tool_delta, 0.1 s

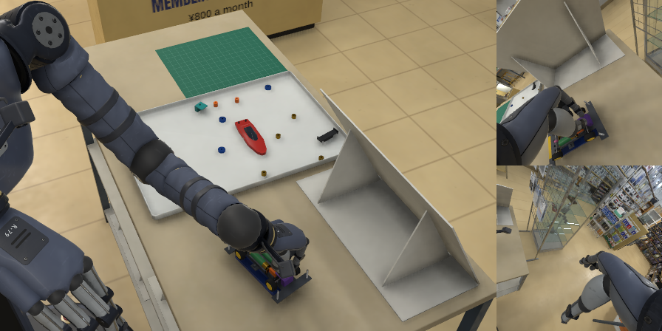R -190 542 341, 0 100 0, 90 0 -43, 96, tips 15 -12 123, 21 106 124, 4 106 125, -13 107 122, -28 104 102. L 77 941 671, 0 100 0, -79 0 -62, 0, tips 15 -38 124, 16 -56 126, 6 -44 74, -10 -40 67, -21 -39 60. Base. Camera 1010, 0 70 71, 100 0 0

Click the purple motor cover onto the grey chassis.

Rt500500500 L500500503500499500500t500500499i500500500m500500500r500500500l500500500 B500500500
